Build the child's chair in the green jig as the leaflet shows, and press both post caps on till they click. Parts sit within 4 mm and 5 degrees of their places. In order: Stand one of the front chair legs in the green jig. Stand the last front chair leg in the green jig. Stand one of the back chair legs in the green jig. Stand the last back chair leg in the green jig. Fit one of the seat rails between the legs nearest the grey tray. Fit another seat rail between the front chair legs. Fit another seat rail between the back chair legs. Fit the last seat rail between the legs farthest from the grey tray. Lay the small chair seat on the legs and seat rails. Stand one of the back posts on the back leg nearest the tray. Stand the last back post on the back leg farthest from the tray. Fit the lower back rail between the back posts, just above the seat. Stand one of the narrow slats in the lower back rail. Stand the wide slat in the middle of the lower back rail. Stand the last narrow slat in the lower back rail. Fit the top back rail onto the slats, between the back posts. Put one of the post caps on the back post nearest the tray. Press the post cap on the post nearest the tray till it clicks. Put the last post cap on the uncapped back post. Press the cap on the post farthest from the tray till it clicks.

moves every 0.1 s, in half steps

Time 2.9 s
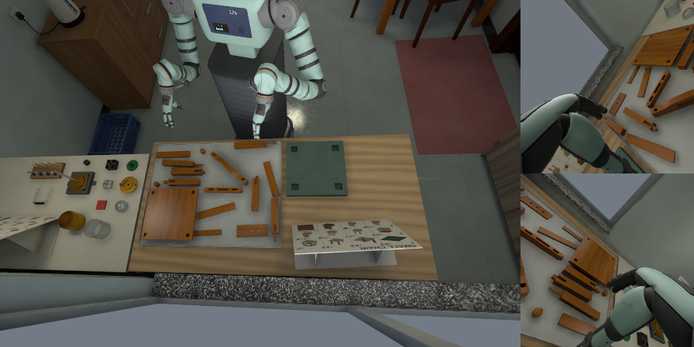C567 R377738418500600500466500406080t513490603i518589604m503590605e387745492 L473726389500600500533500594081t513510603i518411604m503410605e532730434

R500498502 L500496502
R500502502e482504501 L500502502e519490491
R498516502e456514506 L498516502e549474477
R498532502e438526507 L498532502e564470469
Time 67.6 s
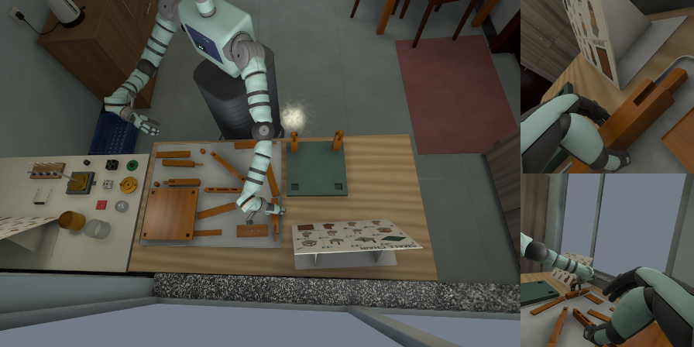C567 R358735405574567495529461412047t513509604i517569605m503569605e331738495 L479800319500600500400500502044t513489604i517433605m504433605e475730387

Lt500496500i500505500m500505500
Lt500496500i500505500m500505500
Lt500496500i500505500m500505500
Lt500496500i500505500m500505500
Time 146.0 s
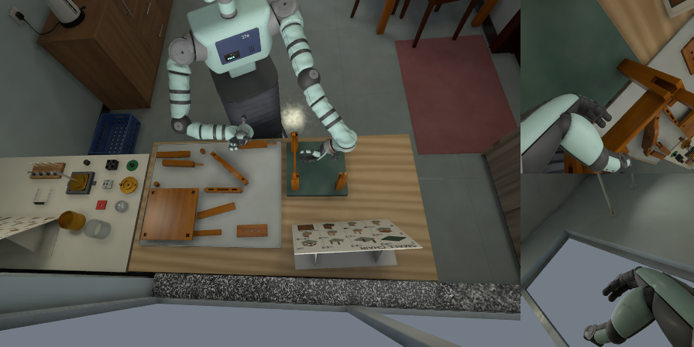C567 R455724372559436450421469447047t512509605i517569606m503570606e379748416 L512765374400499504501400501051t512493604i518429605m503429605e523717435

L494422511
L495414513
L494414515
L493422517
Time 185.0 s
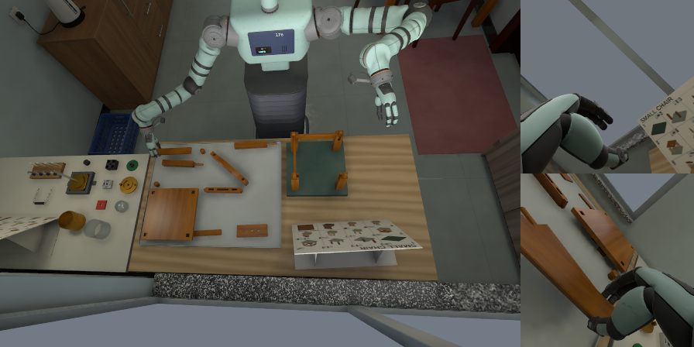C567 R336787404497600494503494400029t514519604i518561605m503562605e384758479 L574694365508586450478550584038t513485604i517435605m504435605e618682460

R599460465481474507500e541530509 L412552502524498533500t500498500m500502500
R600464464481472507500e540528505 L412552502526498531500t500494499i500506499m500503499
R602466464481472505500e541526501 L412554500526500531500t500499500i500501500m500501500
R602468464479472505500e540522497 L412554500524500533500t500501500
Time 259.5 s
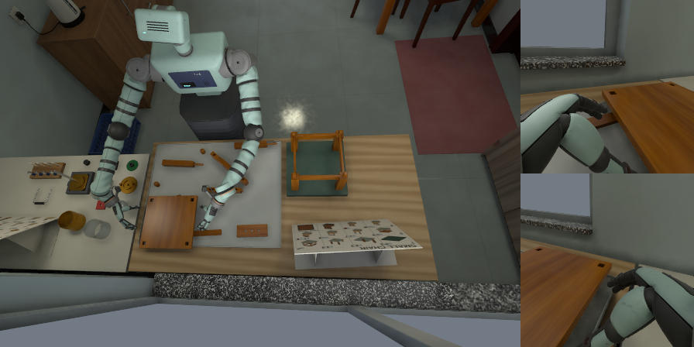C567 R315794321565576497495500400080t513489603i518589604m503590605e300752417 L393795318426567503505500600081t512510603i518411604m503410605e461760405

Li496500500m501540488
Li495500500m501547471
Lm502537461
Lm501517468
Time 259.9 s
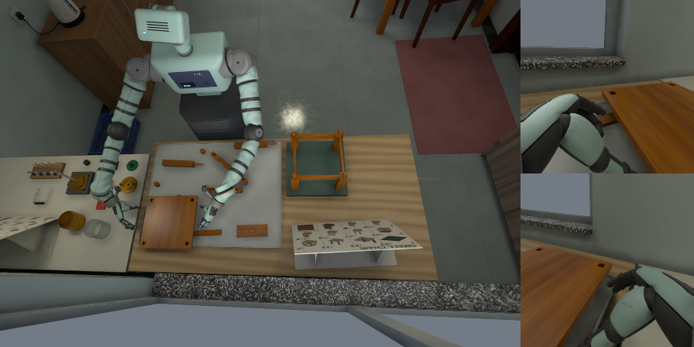C567 R315794321565576497495500400080t513489603i518589604m503590605e300752417 L393795318426567503505500600063t512510603i513412604m504458579e461760405

hold
hold
hold
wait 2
Rm500497500
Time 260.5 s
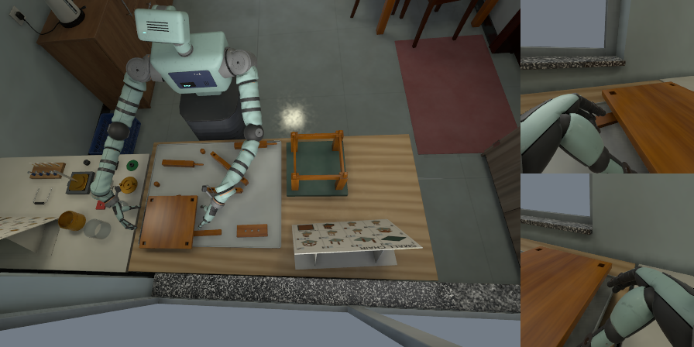C567 R315794321565576497495500400080t513489603i518589604m503590605e300752417 L393795318426567503505500600060t512510603i513412604m505463563e461760405

Ri498500500m500480498
Ri496500500m501457484
Ri496500500m502452463
Ri497500500m502469462
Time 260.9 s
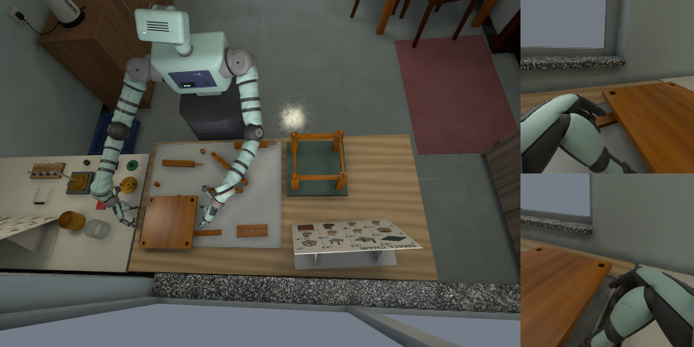C567 R315794321565576497495500400067t513489603i514589604m504549591e300752417 L393795318426567503505500600060t512510603i513412604m505463563e461760405

Rm501487475
hold
Rm500499495
hold
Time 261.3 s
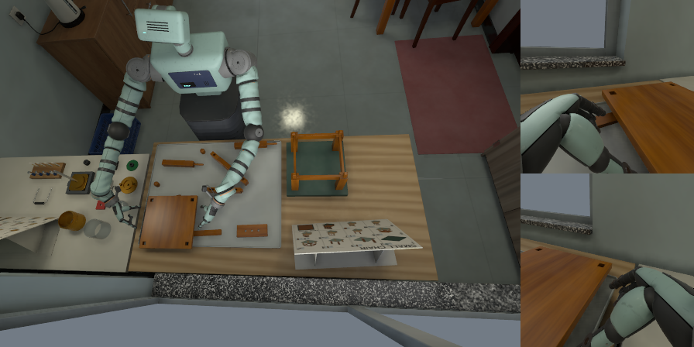C567 R315794321565576497495500400061t513489603i513589604m505537564e300752417 L393795318426567503505500600060t512510603i513412604m505463563e461760405

hold
R509506502 L497504505
R513516503 L489516505
R517522504 L482522504
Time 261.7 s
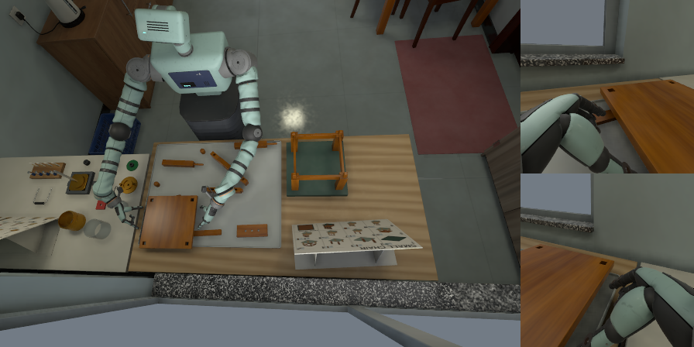C567 R316797321565576497495500400061t513489603i513589604m505537562e302753417 L391798318426567504505500600060t512510603i513412604m505463563e460761405

R521526503500498498500 L479524505500498500500
R523522503 L479520505
R523514503500500500500 L481514506
R517510504 L485508506
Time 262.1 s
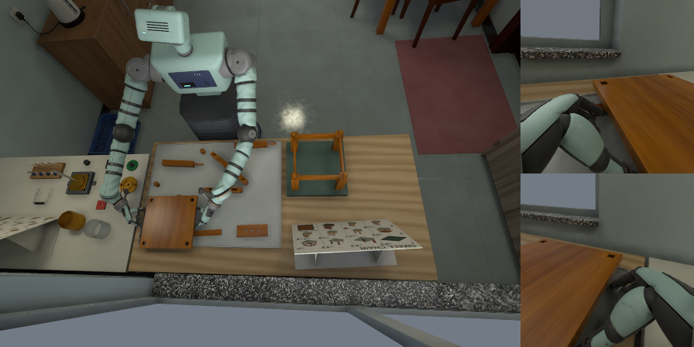C567 R321802321566575498496500400061t513489603i513589604m505537562e305754416 L386803318426567503504500600060t512510603i513412604m505463563e454761405

R513504503 L489504505
R509500504
hold
hold
hold
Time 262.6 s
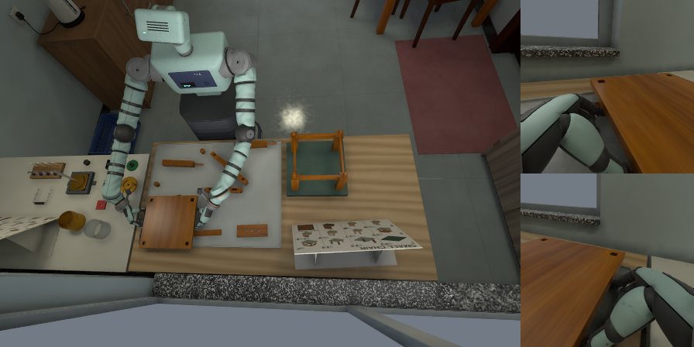C567 R322804321566575497496500400061t513489603i513589604m505537562e306755416 L385803318426567503504500600060t512510603i513412604m505463563e452760405

hold
hold
L501494506
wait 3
Li500498499
R503492505
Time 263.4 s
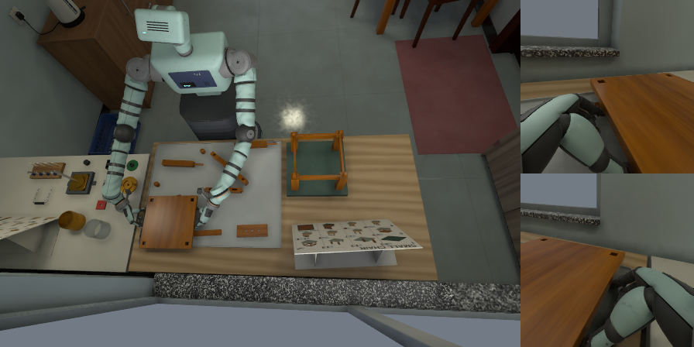C567 R322804321566575497496500400061t513489603i513589604m505537562e306755416 L385803318426567503504500600060t512510603i513412604m505463563e452760405

R505488505 L501488504500502502500
R505484505 L501484504i501497499
R505478505 L501480504498500502500i501496499
R503474505499502496500t501500500 L499474506499500506500i502495499
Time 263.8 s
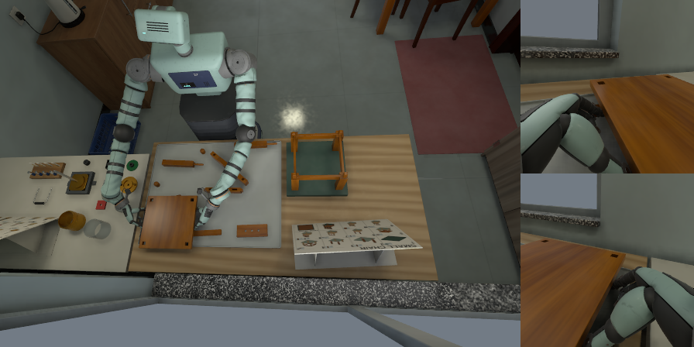C567 R322802321566575498496500400061t512489603i512589604m505537562e305755417 L385802318425566503504500600060t511510603i512413604m505463563e453760405

R503470505499502486500 L500468508499500513500t502500501
R505464505497500478500t502500500i502500500 L502466508500500516500i502497499
R508454506497498470500 L504456507499500525500t503500500
R511446514497500462500 L509446512501500533500
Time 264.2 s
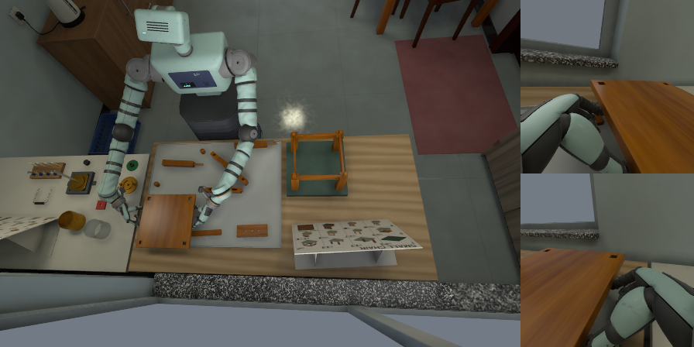C567 R322796321575567496495500400060t511490603i512589604m505537562e304755417 L384796318419558504504500600061t511511603i512411604m505463563e455762406

R527446531497500460500t503500500i503500500 L523444530502500534500t503500500i502498499
R542448548497500462500 L536446549499502533500t503500500e561540535
R551454560498500466500 L547454561500502529500e567540544
R555460563497498470500 L550460565501502524500t502499500i502498499
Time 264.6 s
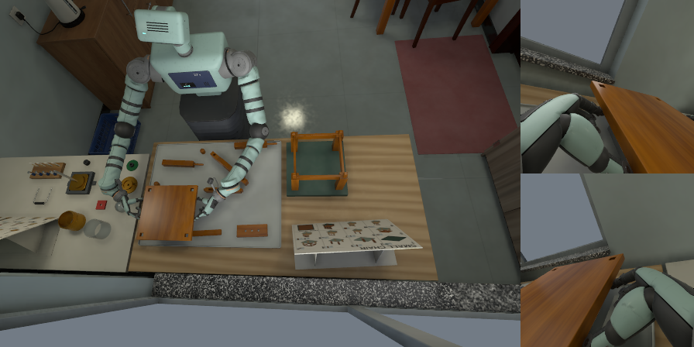C567 R331784330592540495494501400060t513490603i513589603m505537562e299765429 L391784327406535504504500600061t513510603i512411604m505463563e469770414

R557464563498498472500e488538556 L550462565501502522500t502498500
R557466563498498474500 L550466565501502520500
R555464563498498482500 L550466565499502515500t503498500
R555464563498498490500t501500499 L550464565500502508500t503498500i502498499
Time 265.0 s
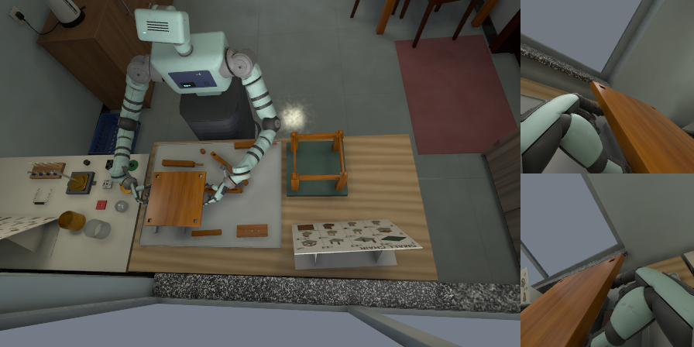C567 R343776343597523494494500400060t513490603i513589603m505537562e295773442 L403776340403522504504500600059t514509603i513411604m505463563e482776426

R555464563i502498501 L550462565
R555464563500498498500t501500499i502496501 L552462564t503498501i503498499
R555464563t501500500i502495501 L552464564t502498501
R553464562t498501501i502494502 L549464563t500498501
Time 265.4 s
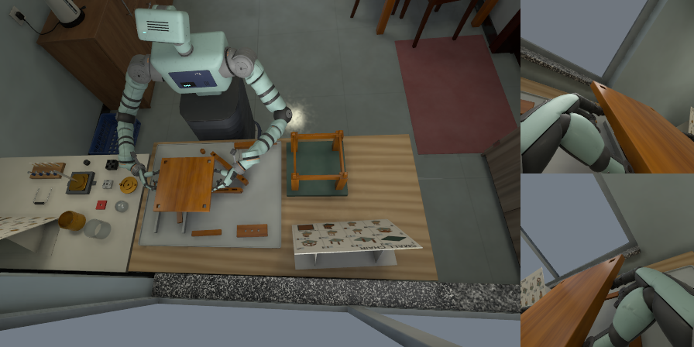C567 R354769357597522494494500400059t514490602i513587604m505537562e289773452 L414769354402521503504500600057t516507603i514412604m505463563e497775437

R553464562t498500500i502494502 L549464563i501497499
R555464561t501501500i502494502e493502516 L549464563
R555464563i502493502e506512515 L550464565t500499500
R555464563t503502501i502494502 L549464563
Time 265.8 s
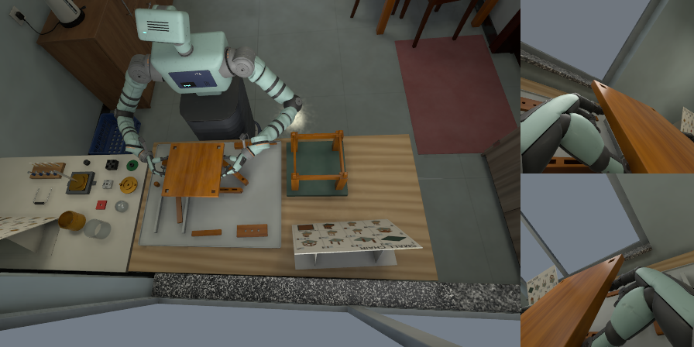C567 R364763368597521494494500400056t513491603i513583605m505537562e287773457 L424763365402521504504500600057t514506604i514410604m505463563e510771449

R555464563t502503501i502494501 L549462563t500501499i500499499
R553464562t502504501i502495501 L549464563i500500499e537474561
R553464560t501504501 L549466561t501500500
R550468556 L544468558t502500500i501499499
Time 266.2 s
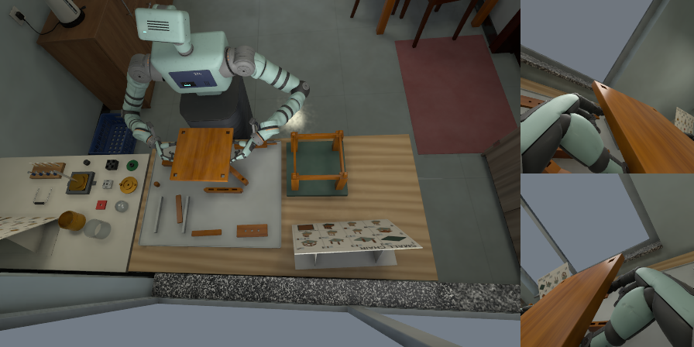C567 R378754384598521494494500400050t515494604i514577606m505537562e293779460 L437754380402521504504500600056t512506603i513411604m505463563e519764463

R542474548t500501500i501500500 L538470549
R531478538t500499499 L529476538
R523482528t499497499 L521482528
R515486519t499495500i500501500 L515486519i501497498
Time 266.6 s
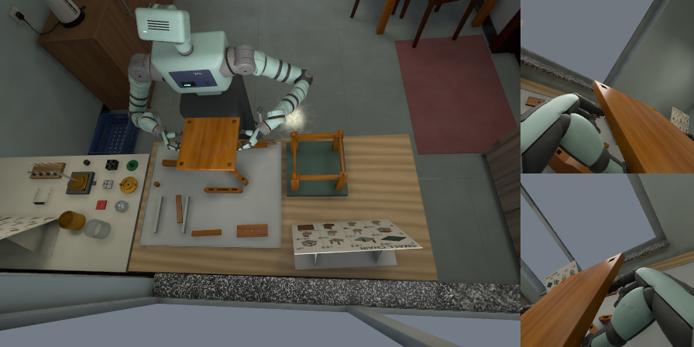C567 R385750392598521494494500400049t514495603i514577606m505537562e299783460 L444750389402521504504500600056t513506603i513412604m505463563e522760474

R506492509 L507492511t503500500
Rt499497500 Li501497498
R500496502 L498496502i501496498
Li501496498
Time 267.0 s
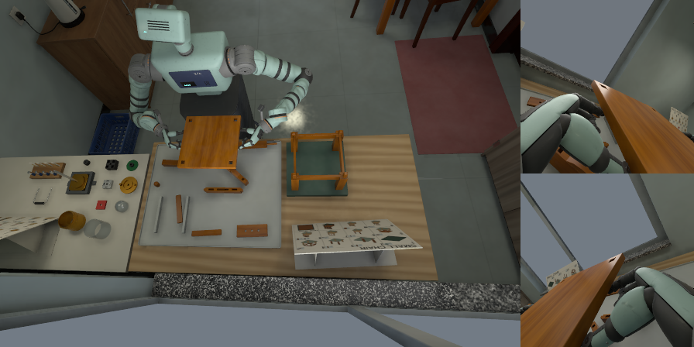C567 R386749393598521495495500400055t512490603i513578606m505537562e300784460 L445749390402520504504500600056t513506603i513412604m505463563e522759475

Ri501501500 Li501495497
hold
Li501495497
hold
Li501495497
hold
R499490504i501501500 L499488504
R499474504e494474499 L499474504498500500500e508470498
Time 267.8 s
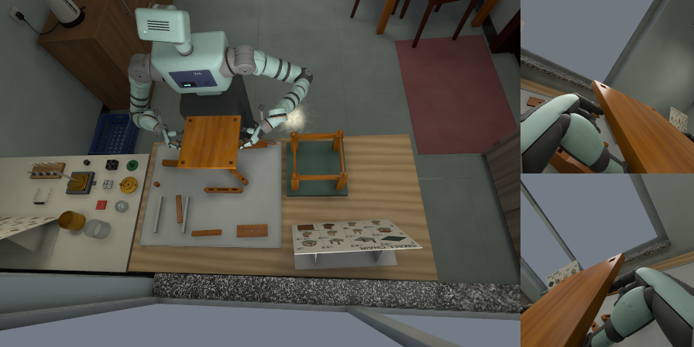C567 R386749393598521495495500400055t512490603i513579606m505537562e300784459 L445749390402520505505500600057t514505603i513410603m505463563e522759475

R499458504498500498500e488448503 L499458504i502496498e510446498
R499446506e486438501 L499448504i502496498e510436498
R497444505e488440492 L499444504e511438493
R498450500i502500500e490446494 L497450503i501496498e507444494
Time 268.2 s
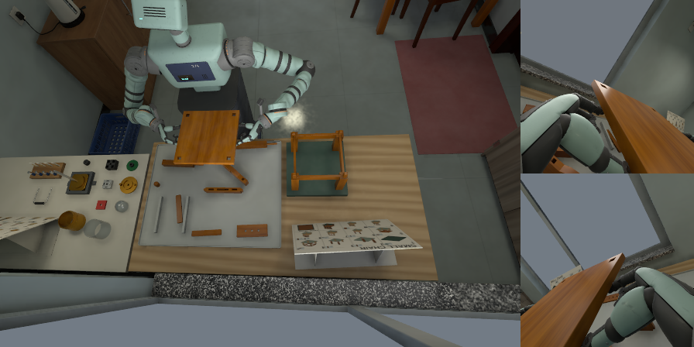C567 R386740394598521495495500400056t512490603i513580606m505537562e298772459 L446740391402520504505501600057t514505603i514409603m505463563e525746475

R498460498e494450501 L498458500e503452497
R498464500t501500500i502501500e495452505 L500462500e502456498
R498466502e495452505 L498466502e500458498
R498474502e496456511 L498476502i500496498e496466501
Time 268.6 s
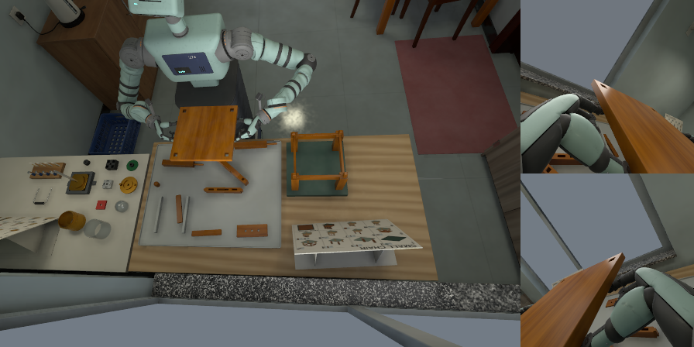C567 R386730393598521495495500400056t513490603i513580606m505537562e296761460 L445730390402520504505501600057t514505603i514409603m505463563e525736475

R498488502500500500500i501500500e497474507 L498488502502500500500
R498498502e498492500 L498496502
Re499502496
Li500497498
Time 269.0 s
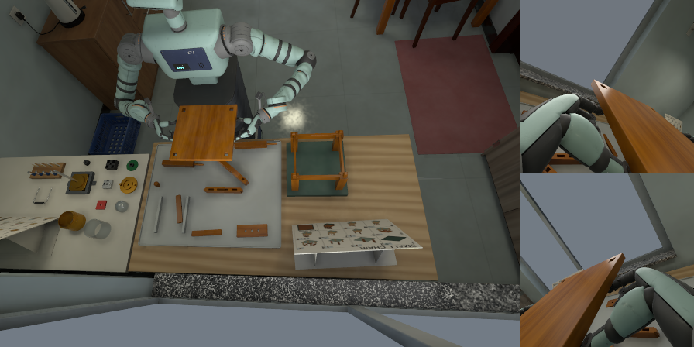C567 R386730393598521495495500400056t513490603i513580606m505537562e296758461 L445729390402520505505500600057t514505603i513409603m505463563e525734475

Ri501500500 Lt502500500i500497498
Li500497498
Li501496498
Ri501500500
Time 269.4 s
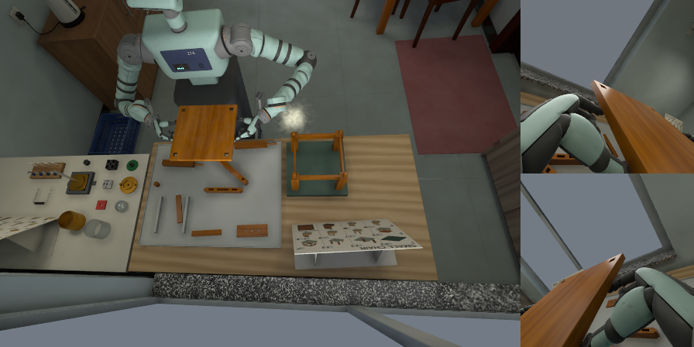C567 R386729393598521495495500400056t513490603i513580606m505537562e296758461 L445729390402520505505500600056t514505603i512410603m505463563e525734475

Ri501499500 Lt503501500 B500501500
B499503500
Li501497498 B499504500
Li501497498 B499505500
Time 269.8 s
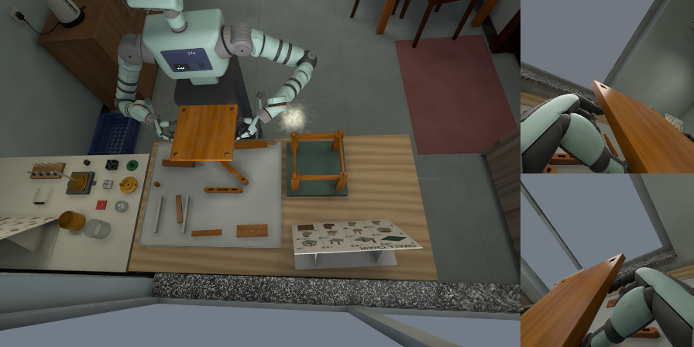C567 R387729393598521495495500400055t513490603i513579606m505537562e297758461 L446729390402520505505500600057t514506603i513409603m505463563e526734475

Li501497498 B499506500
Ri501499501 Li501497498 B499508500
Li501496498 B499509500
B498509500
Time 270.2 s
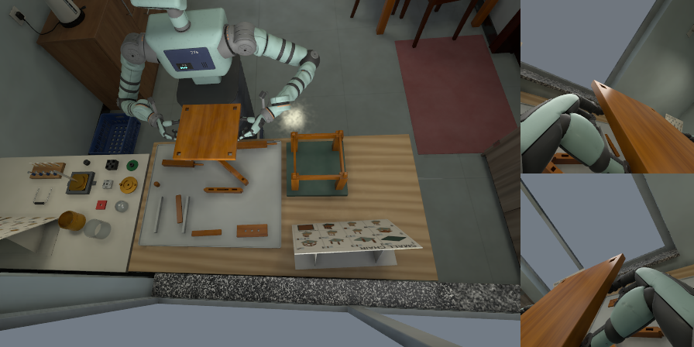C567 R390729394598521495495500400055t513490603i513579606m505537562e300758461 L450729391402520505505500600057t515506603i513410603m505463563e529734475

Lt502500500 B498509500
B498510500
Ri501500500 B498510501
Ri501501500 B498510501
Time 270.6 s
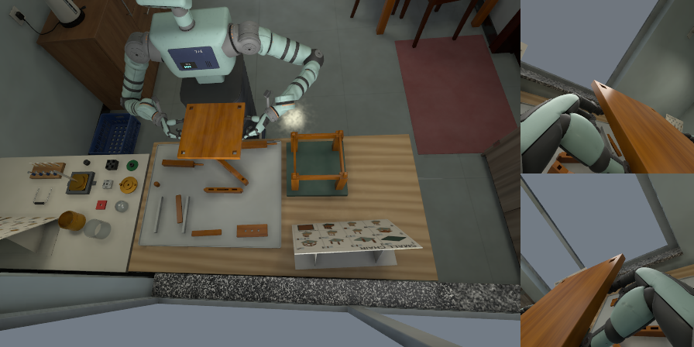C567 R394729394598521495495500400055t513490603i513578606m505537562e304758462 L454729391402520505505500600057t515506603i513409603m505463563e534734476

Ri501502500 B498510500
B499509500
Ri501501499 B499508500
Ri501501499 B498507500
